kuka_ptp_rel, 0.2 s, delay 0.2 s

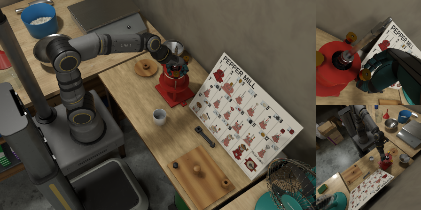R joints 19 -7 17 120 -22 36 40, 460 -38 198, -1 1 -100, 89 -45 -1, 31, tips 13 18 105, 18 61 105, 4 61 105. Torso joints 572. Base. Camera -64 -731 1183, 31 49 -81, 85 -53 0

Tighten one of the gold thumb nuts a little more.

PTP_REL {A1 -0.06, A2 -0.06, A3 -0.32, A4 -0.01, A5 1.10, A6 0.07, A7 -1.45}
